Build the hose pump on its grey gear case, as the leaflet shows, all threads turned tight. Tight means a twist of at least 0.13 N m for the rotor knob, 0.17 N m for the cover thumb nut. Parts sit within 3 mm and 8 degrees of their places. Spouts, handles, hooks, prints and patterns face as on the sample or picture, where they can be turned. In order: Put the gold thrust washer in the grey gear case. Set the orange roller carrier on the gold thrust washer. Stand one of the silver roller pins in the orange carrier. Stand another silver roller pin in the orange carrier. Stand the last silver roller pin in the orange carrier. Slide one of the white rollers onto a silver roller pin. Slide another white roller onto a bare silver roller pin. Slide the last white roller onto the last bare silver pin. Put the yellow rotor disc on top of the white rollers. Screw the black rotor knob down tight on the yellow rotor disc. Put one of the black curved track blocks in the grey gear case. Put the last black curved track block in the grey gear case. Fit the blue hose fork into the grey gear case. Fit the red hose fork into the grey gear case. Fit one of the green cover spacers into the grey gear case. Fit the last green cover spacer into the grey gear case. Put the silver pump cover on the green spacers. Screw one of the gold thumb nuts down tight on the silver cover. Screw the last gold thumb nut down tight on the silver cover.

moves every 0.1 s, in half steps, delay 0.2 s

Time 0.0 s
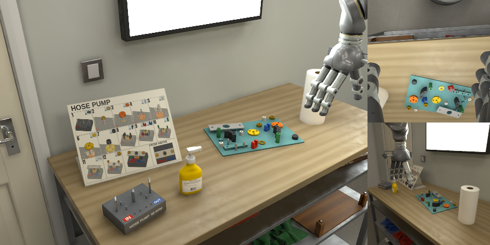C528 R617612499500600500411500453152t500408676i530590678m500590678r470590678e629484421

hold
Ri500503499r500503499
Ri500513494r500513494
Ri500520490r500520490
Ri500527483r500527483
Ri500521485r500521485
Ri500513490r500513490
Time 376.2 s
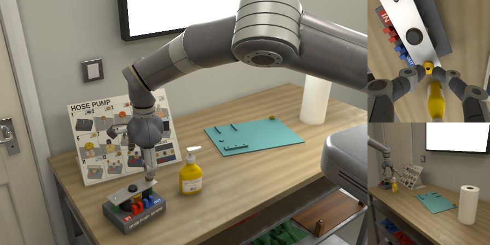C528 R473647457500600500462500592010t500482676i530622659m500516678r470623659e533533392

R500500500500392500500e508472537
R500500500500394500500
R501500498500394500500
R502498499500394500500e510476539
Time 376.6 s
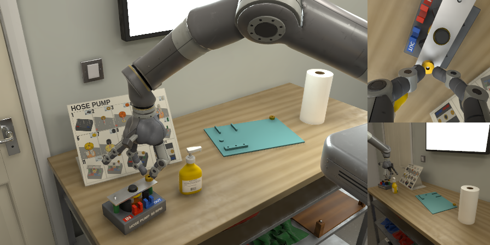C528 R473647457500600500406500535010t500482676i530624657m500516678r470624657e535526401

R502500499500394500500
R500500500500394500500
R500498500500394500500e509482539
R502498501500394500500
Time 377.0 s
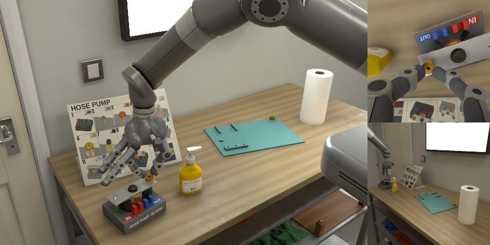C528 R473647456500600500407500464010t500482676i530624657m500516678r470624657e538520409

R502500499500394500500
R502500499500394500500e510490539
R502500499500396500500
R500500500500400500500
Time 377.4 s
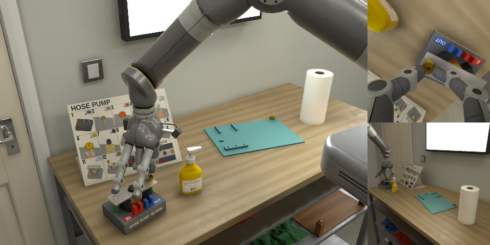C528 R473647456500600500473500404010t500482676i530624657m500516678r470624657e540516419

R501502502500434500500
R501504502500470500500
hold
hold
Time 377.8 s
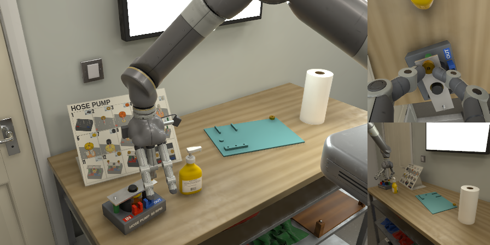C528 R473647456500600500540500408010t500482676i530624657m500516678r470624657e543515426

R502500499
R502502499500500500500
R500500500500500500500t500504500m500496500
R500500500500504500500t500505500m500495500
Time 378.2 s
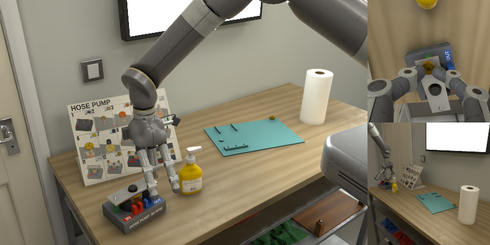C528 R473648456500600500543500410010t500482676i530624657m500516678r470624657e543515427

R500502500500508500500t500505500m500495500
R502502499500512500500t500505500m500499500
R500502500500518500500t500501499m500498499
R500502500500526500500t500504498i500498502m500491497r500498502e494504485
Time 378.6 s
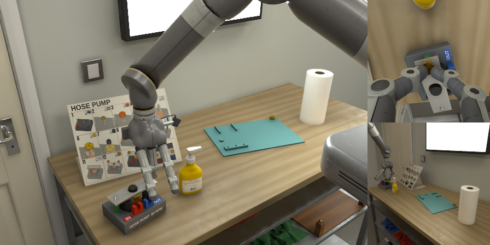C528 R473648456500600500540500408003t500487676i530624657m500513678r470624657e543515427

R500502500500534500500t500508496i500493506m500484493r500493506
R501500502500536500500t500512494i500493506m500479490
R499500502500536500500i500492506r500492506
R499500502500536500500i500492506r500492506
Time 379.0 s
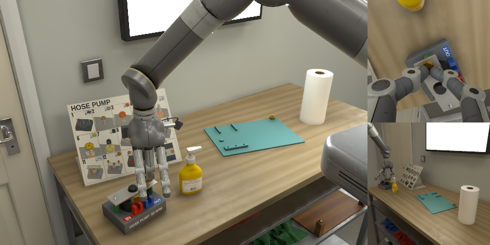C528 R473648456500600500519500402001t500488676i530620661m500512678r470620661e542515424

R501500502500540500500i500492506r500492506
R501502502500566500500i500492505r500492505e492508469
R499502502500594500500i500492505r500492505
R499502502502606499500i500492505r500492505
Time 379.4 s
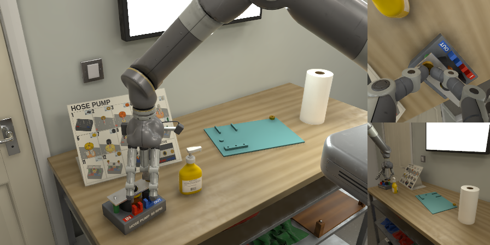C528 R473648456500600499487499401001t500488675i530611668m500512678r470611668e541516422

R501502502502608499500i500492505r500492505e489518453
R501502502500608500500
R501502502500610500500
R501502504502610499500e487526454
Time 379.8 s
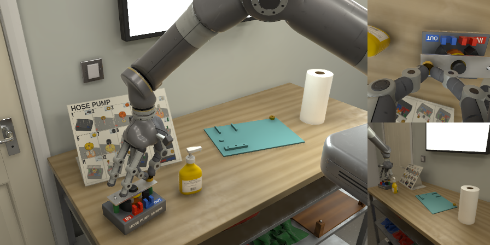C528 R472648456500600500420500441001t500488675i530601674m500512678r470601674e538519412

R502502501502608499500
R502502501500608500500e490530455
R502502501500608500500
R502502501501608498500
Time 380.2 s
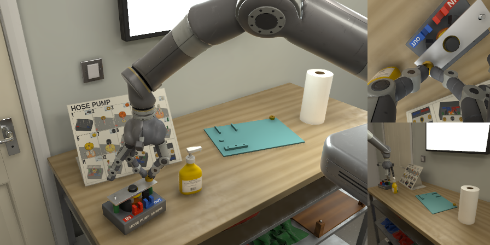C528 R472648456500600500402500520001t500488675i530599675m500512678r470599675e536524404

R502502501501608498500e489538459
R504502501500608500500
R504500499500608500500e493540460
R504500499500608500500
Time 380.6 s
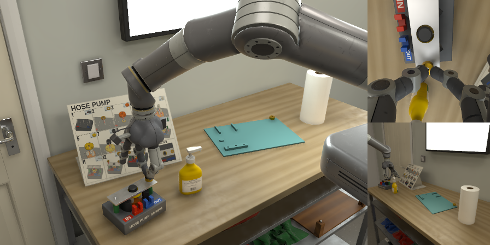C528 R473648457500600500449500586001t500488675i530599675m500512678r470599675e533532395

R502500499500600500500
R502500499499560498500
R499500498499520498500
hold
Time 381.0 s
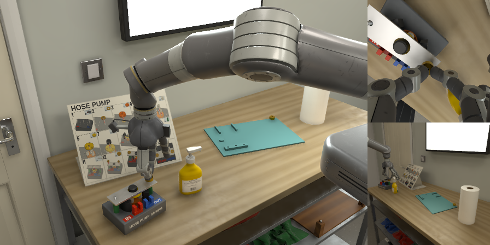C528 R473648457499600500523500597001t500488675i530599675m500512678r470599675e532540388

hold
R502496499500496500500i500501499r500499500
R502494499500490500500t500508496i500507496m500485493r500506496
R502494499500486500500t500500499i500514491m500495497r500515491
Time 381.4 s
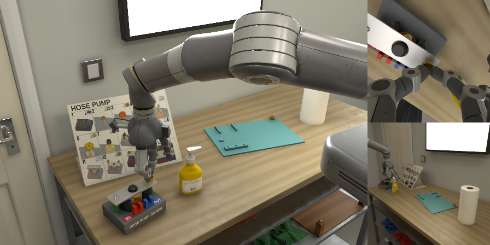C528 R473648457500600500526500597001t500488675i530599675m500512678r470599675e532541387

R500494500500478500500t500495501i500516489m500503500r500516490e501494504
R500494500500446500500t500494501i500515489m500504500r500516489
R499498498500414500500i500513489r500513490
R500500500500402500500i500509493r500509492e506464529
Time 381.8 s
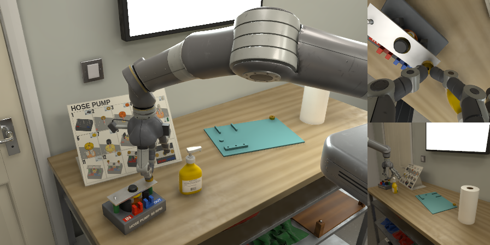C528 R473648457500600500510500599004t500486675i530614666m500512677r470613666e532540388

R500498500500400500500t500499500
R500498500500400500500e507468533
R500500500500400500500r500505496
R501500502500400500500r500505496
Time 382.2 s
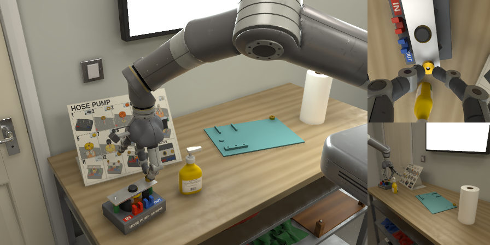C528 R473647457500600500440500580011t500482676i530625656m500516678r470621660e533532394

R500498500500400500500e507472535
R500498500500400500500r500502498
R501500498499400498500
R502500499500402500500e509480535
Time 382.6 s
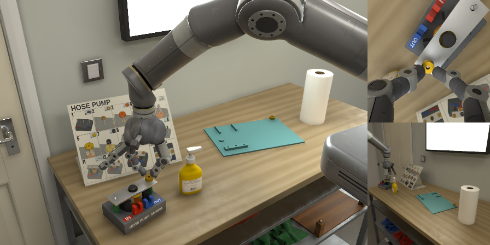C528 R473647456500600500401500515011t500482676i530625657m500516678r470625657e536525402

R500500500500402500500
R501500498500400500500
R500498500500400500500
R502498501500400500500e509486535
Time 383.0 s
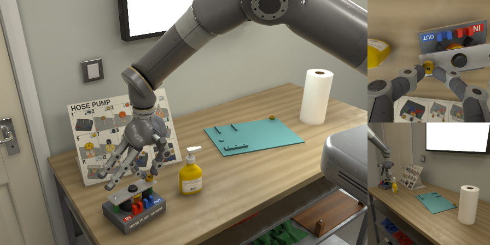C528 R473648456500600500419500442011t500482676i530625657m500516678r470625657e538520410

R502498499500400500500
R502500499500402500500
R500500500500408500500
R501502502500438500500e503498520
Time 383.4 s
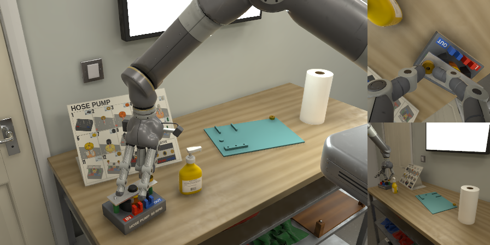C528 R473647456500600500483500402011t500482676i530625657m500516678r470625657e541517418

R500504500500472500500
R501504498500492500500
R500502500500498500500
hold
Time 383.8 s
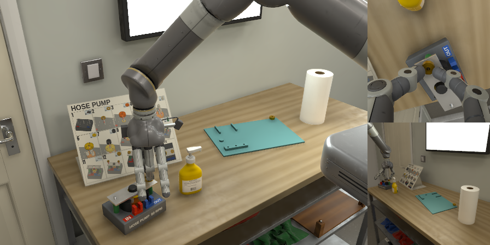C528 R473648456500600500522500402011t500482676i530625657m500516678r470625657e542516423

hold
R500500500500504500500t500505500m500496500
R502500499500510500500m500495500
R502500499500514500500t500505500m500495500
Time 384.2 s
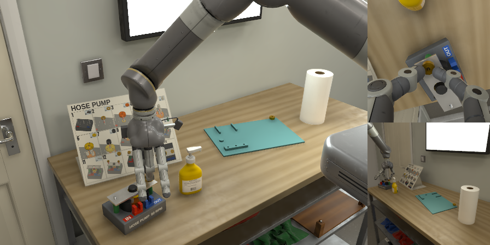C528 R473648456500600500522500402010t500482676i530625657m500516678r470625657e542516424

R500500500500522500500t500506500m500494500
R501502502500554500500m500494500
R499502502500586500500t500504498i500499501m500492497r500498502
R499504502500600500500t500508495i500495504m500485492r500493506e487514460
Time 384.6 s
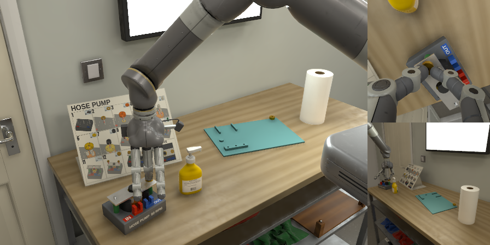C528 R473648456500600500506500400001t500488676i530625657m500512679r470625657e541516422

R499504502500602500500t500512493i500491507m500479488
R499502502500602500500i500492506m500479489r500492506
R501502502500604500500i500492506r500492506e488520456
R501502504502602499500i500492505r500492506
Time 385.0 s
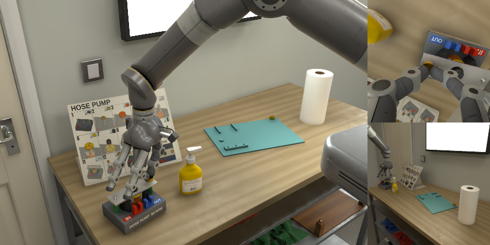C528 R473648456500600500436500423001t500488676i530618662m500512679r470619662e539518415

R501502502502602499500i500492505r500492505
R501502504500602500500i500492505r500492505e489526459
R503502503500602500500i500492505r500492505
R502502501502600499500i500492505r500492505
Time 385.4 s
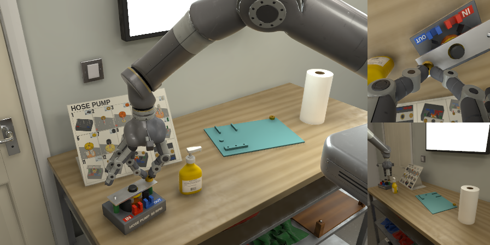C528 R472648456500600500400500491001t500488676i530609669m500512678r470608669e536523407

R502502501502600499500i500491504r500493504
R502502501500602500500e489536459
R502502501500602500500i500495502
R502502501499602498500
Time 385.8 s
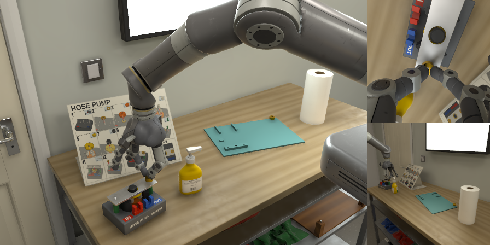C528 R472648457500600500423500564001t500488676i530598675m500512678r470600675e534528398

R502502499499600498500e493540467
R502502499502602499500
R502502499502594499500
R502502499500558500500
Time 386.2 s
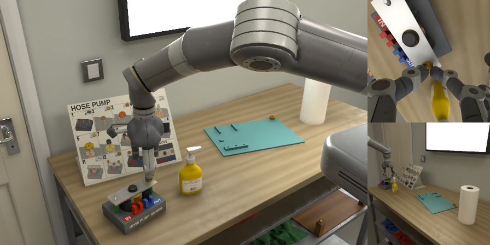C528 R473648457500600500490500600001t500487676i530595676m500512678r470599675e532536391

R500502500500520500500
hold
hold
R502498499500496500500r500499500
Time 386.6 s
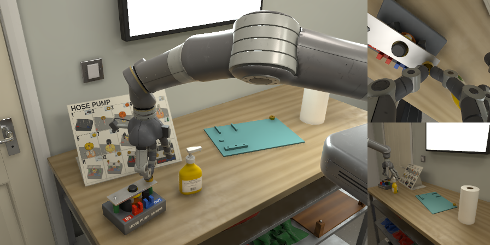C528 R473648457500600500526500597001t500487676i530595676m500512678r470599675e532541387

R502494499500492500500t500509496i500508497m500485493r500506496
R501494498500488500500t500501499i500520489m500495497r500516491
R502494499500476500500t500495500i500526483m500503499r500516490e501494504
R500494500500442500500t500494500i500521485m500504499r500515489
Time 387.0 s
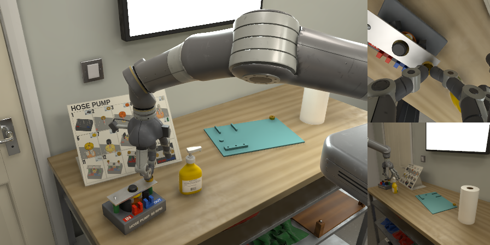C528 R473648457500600500522500598001t500487676i530600674m500512678r470602673e532541387

R499498498500410500500
R498500501499396498500m500502501r500509493e505464534
R501500502499392498500
R500498500500392500500
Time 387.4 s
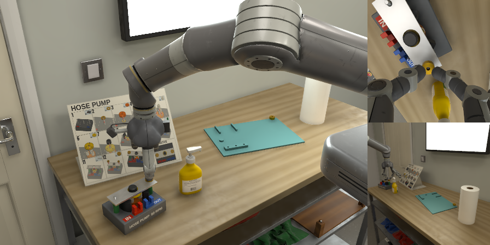C528 R473648457500600500472500596010t500482676i530625657m500515677r470615666e533536390

R500498500500392500500r500505495e509466535
R500498500500392500500r500504496
R499500498500394500500r500504496e508472537
R500500500500394500500r500503497
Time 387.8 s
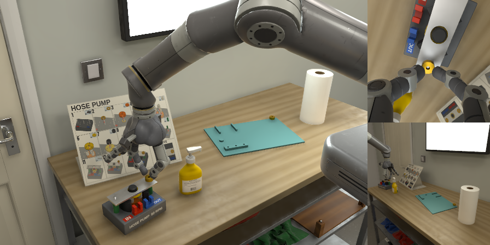C528 R473648457500600500410500543011t500482676i530625657m500516678r470621660e535528398

R502500499500394500500e510476539
R502498499500394500500
R502498499500394500500r500503497
R500500500500392500500r500503497e509484539
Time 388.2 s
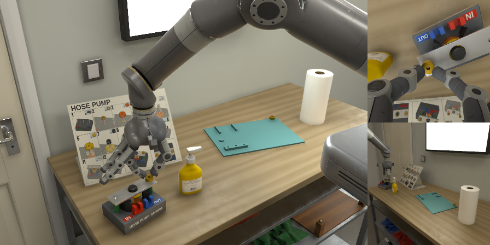C528 R473648456500600500407500464011t500482676i530625657m500516678r470619662e537522407

R500500500500400500500r500503497
R501502498500434500500r500507494
R502504499500470500500
Rr500508493
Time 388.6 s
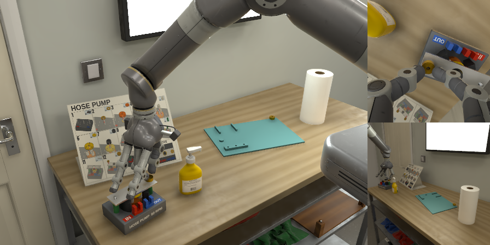C528 R473648456500600500458500409011t500482676i530625657m500516678r470617663e540518416

R501502502500498500500r500503497
R500500500
hold
R500500500500502500500t500503500m500495500
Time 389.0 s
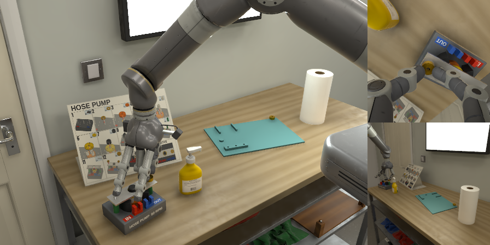C528 R473648456500600500466500406011t500482676i530625657m500516678r470625657e540517418

R500502500500506500500t500504500
R500504500500508500500m500494500
R501504502500512500500t500504500m500494499
R501504504500522500500t500504500
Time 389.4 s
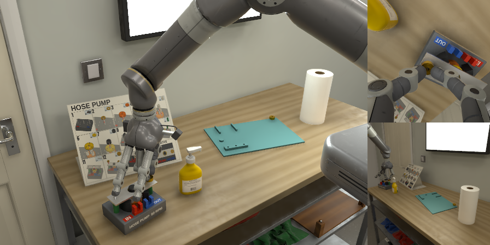C528 R473648456500600500463500407005t500484676i530625657m500513678r470625657e540517417

R501506504499552498500t500504500e492512477
R501506504499582498500t500502500m500498499
R499506504502594499500t500504498i500498501m500490496r500498502
R501506504502598499500t500509496i500495504m500482492r500493506e489522458
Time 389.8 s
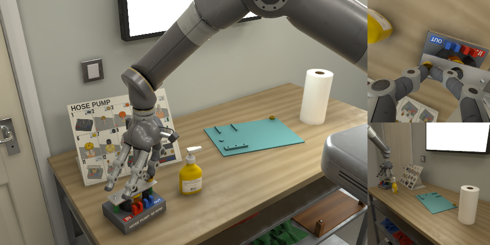C528 R473648456500600499438499421000t500487676i530625657m500511679r470625657e539518415

R503506503500598500500t500514493i500493506m500475488r500493506
R503506503500598500500i500492506r500492506
R503506505499598498500i500492506r500492506e489530459
R503506505501598498500i500492506r500492506
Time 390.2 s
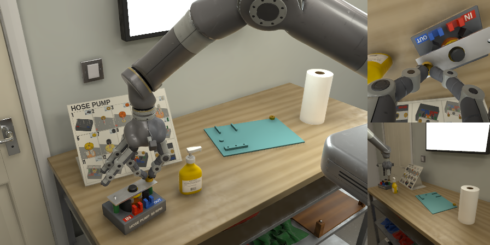C528 R472648456499600500401499483001t500487676i530619662m500511678r470619662e537522407

R503506505501598498500i500492505r500492505
R505506505500600500500i500492505r500492505
R505506505500600500500i500492505r500492505e491534461
R507506504501592498500i500492505r500492505
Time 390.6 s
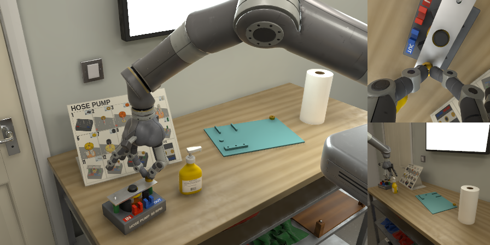C528 R472648456500600499415500553000t500487676i530609669m500511678r470609669e534528400

R510506506501558498500i500492504r500492504
R510506506501522498500
hold
Ri500496501r500497501
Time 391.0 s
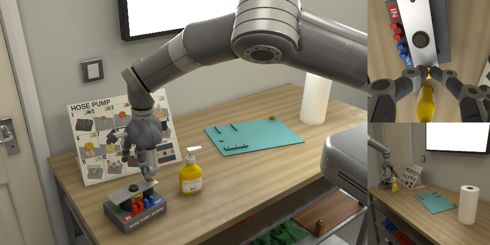C528 R472648456499600500453500588000t500487675i530599675m500511678r470599675e533533393

R507506504499502498500t500515492i500497501m500474486
R507508504499508498500t500521489i500499501m500466480
R507510504500516500500t500522489m500465479
R507510504500530500500
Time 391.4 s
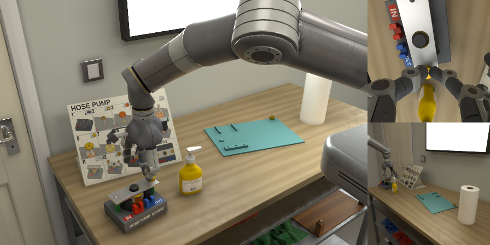C528 R472648456500600500455500589000t500487675i530595676m500510678r470595676e533534393

R507510502499544498500i500499500
R507510502499554498500e492532479
R507510502501558498500e494532477
R508510500501558498500e495526483
